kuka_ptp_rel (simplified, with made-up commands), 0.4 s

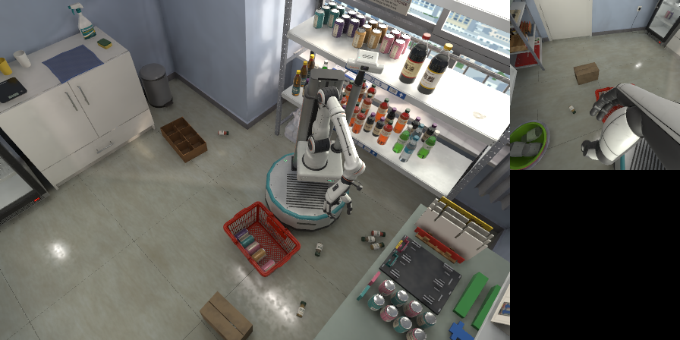R joints -19 -10 121 -43 64 104, 543 102 774, 33 39 -86, 20 -92 -34, 60, tips 21 26 176, 34 107 178, 9 107 177, -14 57 94, -30 56 85. Torso joints 201. Base. Camera 1425 -301 2333, -59 -4 -81, -8 100 1

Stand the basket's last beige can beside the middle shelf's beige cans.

PTP_REL {A1 0.03, A2 -0.23, A3 -0.28, A4 0.00, A5 0.54, A6 -0.48}
SET_torso({t1 -24.7})
